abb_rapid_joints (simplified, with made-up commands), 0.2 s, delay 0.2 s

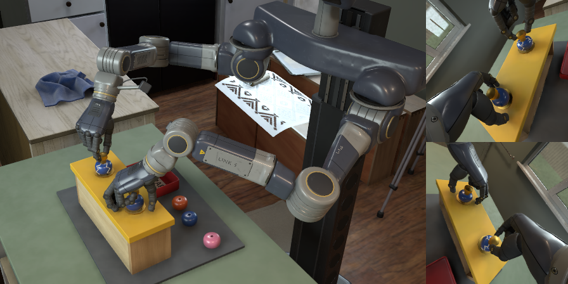R joints 53 89 -72 84 85 -70 3, 576 -234 196, 0 0 -100, 88 47 0, 9, tips 15 30 124, 15 64 125, 7 44 65, -10 41 58, -21 40 53. L joints 8 82 -69 65 67 -68 10, 602 -60 152, 1 0 -100, -73 69 -1, 68, tips 15 -5 124, 24 -88 125, 7 -88 125, -10 -40 66, -21 -39 59. Torso joints 524. Base. Camera 1108 769 957, -56 -62 -54, -75 66 3
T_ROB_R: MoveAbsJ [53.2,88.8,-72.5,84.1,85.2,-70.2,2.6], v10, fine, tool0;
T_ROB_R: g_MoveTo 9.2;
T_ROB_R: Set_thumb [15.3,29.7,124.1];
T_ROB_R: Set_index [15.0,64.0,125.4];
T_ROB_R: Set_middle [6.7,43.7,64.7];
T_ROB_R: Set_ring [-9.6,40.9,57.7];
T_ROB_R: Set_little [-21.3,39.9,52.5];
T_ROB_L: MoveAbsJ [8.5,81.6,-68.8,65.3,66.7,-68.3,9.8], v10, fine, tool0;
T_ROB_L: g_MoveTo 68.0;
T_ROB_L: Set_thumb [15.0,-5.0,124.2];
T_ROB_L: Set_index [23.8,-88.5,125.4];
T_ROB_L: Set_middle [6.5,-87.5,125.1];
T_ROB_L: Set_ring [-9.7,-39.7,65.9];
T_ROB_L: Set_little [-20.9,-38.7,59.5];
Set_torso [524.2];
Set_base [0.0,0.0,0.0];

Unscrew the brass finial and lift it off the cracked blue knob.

T_ROB_R: MoveAbsJ [52.9,88.3,-71.8,82.9,86.5,-70.5,-0.9], v30, fine, tool0;
T_ROB_R: g_MoveTo 7.7;
T_ROB_R: Set_thumb [15.2,28.6,124.1];
T_ROB_R: Set_index [15.0,65.2,125.5];
T_ROB_R: Set_middle [6.7,43.6,63.6];
T_ROB_R: Set_ring [-9.2,40.8,57.3];
T_ROB_R: Set_little [-21.1,40.6,51.4];
T_ROB_L: MoveAbsJ [8.6,80.2,-69.6,65.1,66.2,-67.3,9.5], v50, fine, tool0;
T_ROB_L: g_MoveTo 70.2;
T_ROB_L: Set_thumb [15.9,-6.9,124.6];
T_ROB_L: Set_index [23.7,-88.6,125.4];
T_ROB_L: Set_middle [6.3,-95.5,126.4];
T_ROB_L: Set_ring [-9.8,-39.7,65.8];
T_ROB_L: Set_little [-20.6,-38.7,59.6];
